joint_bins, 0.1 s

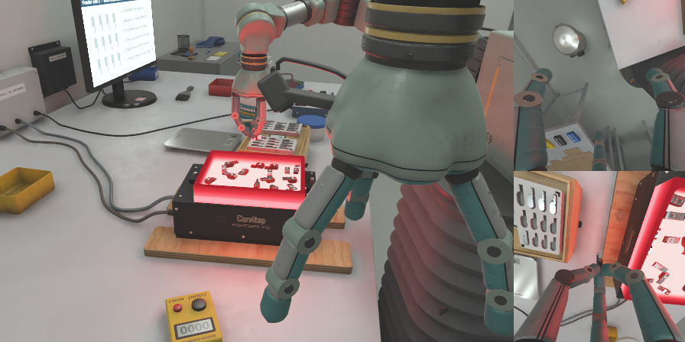R joints 113 44 -116 94 -103 94 131, 528 -279 174, 1 0 -100, 42 91 1, 0, tips 0 -7 146, 7 6 146, -6 4 146. L joints 135 65 -110 105 -117 135 -100, 398 390 326, 0 0 -100, 0 -100 0, 142, tips 0 82 147, 71 -41 147, -71 -41 147. Torso joints 311. Base. Camera 477 626 517, 3 -89 -45, -100 -5 2

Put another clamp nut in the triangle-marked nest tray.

131 138 125 127 126 130 121 1 128 128 128 127 127 127 128 128 128 128 128 128 128 128 128 128 255 128 128 128 128 128 128 128 128 128 128 128 128 128
